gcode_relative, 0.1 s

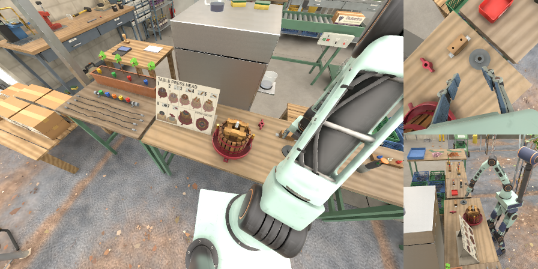R 434 -280 932, 25 -23 -94, -68 -74 0, 65. Base. Camera -9 144 1540, 56 8 -82, 14 -99 0

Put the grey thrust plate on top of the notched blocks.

G91 G1 X0.7 Y-16.1 Z-18.7
